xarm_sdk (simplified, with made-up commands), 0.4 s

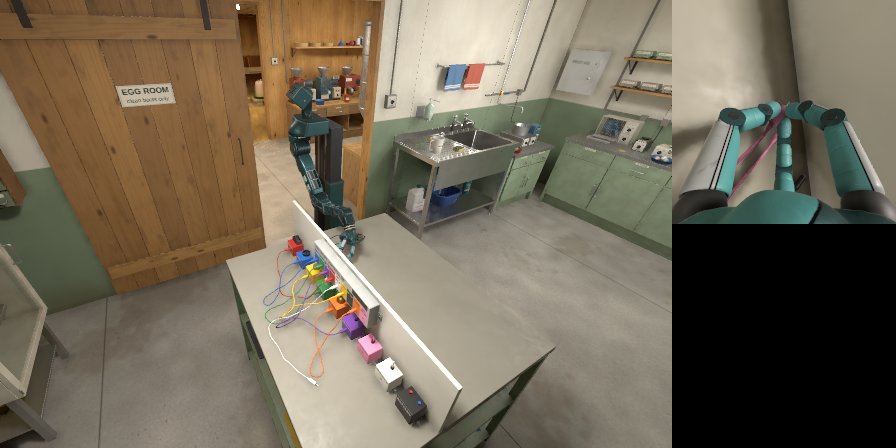R 162 632 913, 69 44 -58, 71 -57 41, 10, tips 0 -14 153, 9 5 151, -13 7 153. Base. Camera 827 1650 1943, -44 -71 -56, -86 51 3
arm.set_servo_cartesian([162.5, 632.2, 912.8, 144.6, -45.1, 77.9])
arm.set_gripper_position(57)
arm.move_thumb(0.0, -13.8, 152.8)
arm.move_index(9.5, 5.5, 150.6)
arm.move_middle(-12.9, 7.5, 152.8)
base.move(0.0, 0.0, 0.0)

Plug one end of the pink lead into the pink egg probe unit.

arm.set_servo_cartesian([138.0, 610.8, 974.7, 144.2, -46.2, 82.1])
arm.set_gripper_position(0)
arm.move_thumb(0.0, -10.1, 150.5)
arm.move_index(8.8, 5.6, 150.4)
arm.move_middle(-7.2, 4.6, 150.0)
